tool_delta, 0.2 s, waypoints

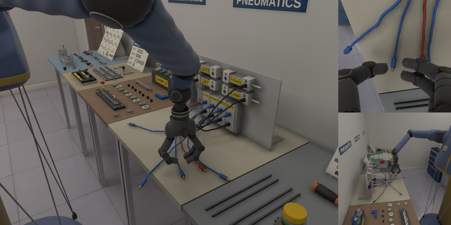R 28 586 804, 1 100 -5, 96 0 29, 26, tips 0 -25 158, 15 24 160, -15 24 160. Base. Camera 639, -1 43 90, 100 3 0

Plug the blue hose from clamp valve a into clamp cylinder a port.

R500498519499500505499t500500500i500501501m500500500 B500500500
